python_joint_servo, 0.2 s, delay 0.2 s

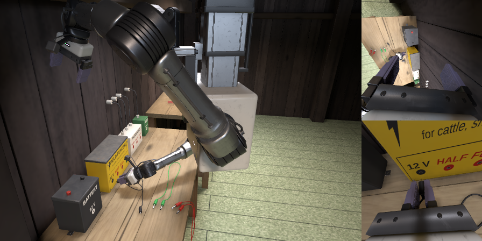R joints -16 29 -20 106 -38 -44 -107, 414 -322 64, 84 -25 -48, -29 -96 -1, 15. L joints 146 21 -110 91 125 -74 125, 486 31 735, 38 -18 -91, 79 -45 42, 94. Torso joints 558. Base. Camera 243 834 887, -12 -91 -39, -99 13 0
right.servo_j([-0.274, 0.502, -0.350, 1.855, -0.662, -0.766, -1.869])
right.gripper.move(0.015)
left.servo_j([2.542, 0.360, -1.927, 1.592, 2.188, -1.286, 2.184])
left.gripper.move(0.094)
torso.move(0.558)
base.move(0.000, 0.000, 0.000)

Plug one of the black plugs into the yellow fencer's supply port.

right.servo_j([-0.218, 0.509, -0.358, 1.812, -0.632, -0.760, -1.883])
right.gripper.move(0.000)
